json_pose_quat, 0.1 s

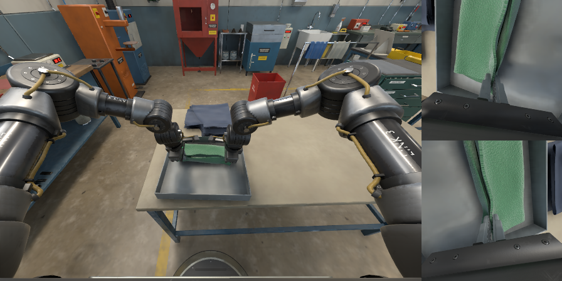R 547 -77 876, 28 8 -96, 96 -3 28, 7. L 553 130 875, 27 -9 -96, -96 3 -27, 7. Base. Head 0 45. Camera 131 0 1405, 71 0 -71, 0 -100 0
{"right": {"position": [0.547, -0.077, 0.876], "rotation": [0.071, 0.706, 0.693, 0.130], "gripper": 0.007}, "left": {"position": [0.553, 0.130, 0.875], "rotation": [0.066, -0.685, 0.714, -0.128], "gripper": 0.007}, "base": [0.000, 0.000, 0.000], "head": [-0.001, 0.785]}

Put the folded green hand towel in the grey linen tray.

{"right": {"position": [0.539, -0.076, 0.865], "rotation": [0.075, 0.710, 0.688, 0.132], "gripper": 0.005}, "left": {"position": [0.547, 0.130, 0.865], "rotation": [0.070, -0.678, 0.719, -0.134], "gripper": 0.004}}
